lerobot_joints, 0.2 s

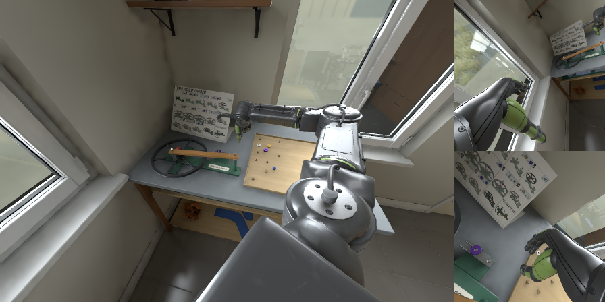R joints 79 84 -88 96 52 -70 76, 448 -570 149, -2 -1 -100, 57 -82 0, 30, tips 15 24 124, 23 70 126, 6 69 126, -10 40 66, -21 39 60. L joints 115 84 -30 130 -54 102 -142, 206 270 500, 24 -11 -97, -87 43 -26, 96, tips 15 12 123, 21 -106 124, 4 -106 125, -13 -107 122, -28 -104 102. Torso joints 401. Base. Head -48 42. Camera 76 -63 617, 50 -55 -67, -74 -67 0
{"right_j1.pos": 79.1, "right_j2.pos": 84.1, "right_j3.pos": -88.0, "right_j4.pos": 96.1, "right_j5.pos": 51.6, "right_j6.pos": -70.2, "right_j7.pos": 76.0, "right_grip.pos": 32, "right_thumb_x.pos": 14.6, "right_thumb_y.pos": 24.0, "right_thumb_z.pos": 124.3, "right_index_x.pos": 23.3, "right_index_y.pos": 69.5, "right_index_z.pos": 125.6, "right_middle_x.pos": 5.9, "right_middle_y.pos": 69.5, "right_middle_z.pos": 125.6, "right_ring_x.pos": -9.8, "right_ring_y.pos": 40.3, "right_ring_z.pos": 65.7, "right_little_x.pos": -21.5, "right_little_y.pos": 39.5, "right_little_z.pos": 59.5, "left_j1.pos": 114.7, "left_j2.pos": 84.3, "left_j3.pos": -29.9, "left_j4.pos": 129.9, "left_j5.pos": -53.9, "left_j6.pos": 102.3, "left_j7.pos": -142.4, "left_grip.pos": 100, "left_thumb_x.pos": 15.1, "left_thumb_y.pos": 12.0, "left_thumb_z.pos": 123.1, "left_index_x.pos": 21.1, "left_index_y.pos": -105.7, "left_index_z.pos": 124.2, "left_middle_x.pos": 4.0, "left_middle_y.pos": -106.2, "left_middle_z.pos": 125.3, "left_ring_x.pos": -12.6, "left_ring_y.pos": -106.9, "left_ring_z.pos": 121.5, "left_little_x.pos": -28.2, "left_little_y.pos": -104.4, "left_little_z.pos": 102.2, "t1.pos": 400.9, "forward.pos": 0.0, "left.pos": 0.0, "turn_left.pos": 0.0, "pan.pos": -47.9, "tilt.pos": 42.0}

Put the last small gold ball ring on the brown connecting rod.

{"right_j1.pos": 77.7, "right_j2.pos": 88.2, "right_j3.pos": -87.3, "right_j4.pos": 91.4, "right_j5.pos": 54.3, "right_j6.pos": -64.3, "right_j7.pos": 68.9, "right_grip.pos": 32, "right_thumb_x.pos": 14.5, "right_thumb_y.pos": 24.3, "right_thumb_z.pos": 124.4, "right_index_x.pos": 23.3, "right_index_y.pos": 69.7, "right_index_z.pos": 125.7, "right_middle_x.pos": 5.9, "right_middle_y.pos": 69.6, "right_middle_z.pos": 125.6, "right_ring_x.pos": -9.8, "right_ring_y.pos": 40.2, "right_ring_z.pos": 65.2, "right_little_x.pos": -21.3, "right_little_y.pos": 39.5, "right_little_z.pos": 59.6, "left_j1.pos": 114.7, "left_j2.pos": 84.3, "left_j3.pos": -29.9, "left_j4.pos": 129.9, "left_j5.pos": -54.0, "left_j6.pos": 102.3, "left_j7.pos": -142.4, "left_grip.pos": 100, "left_thumb_x.pos": 15.0, "left_thumb_y.pos": 12.0, "left_thumb_z.pos": 123.1, "left_index_x.pos": 21.1, "left_index_y.pos": -105.6, "left_index_z.pos": 124.2, "left_middle_x.pos": 4.0, "left_middle_y.pos": -106.2, "left_middle_z.pos": 125.3, "left_ring_x.pos": -12.6, "left_ring_y.pos": -106.9, "left_ring_z.pos": 121.5, "left_little_x.pos": -28.2, "left_little_y.pos": -104.4, "left_little_z.pos": 102.2, "t1.pos": 400.9, "forward.pos": 0.0, "left.pos": 0.0, "turn_left.pos": 0.0, "pan.pos": -47.9, "tilt.pos": 42.0}
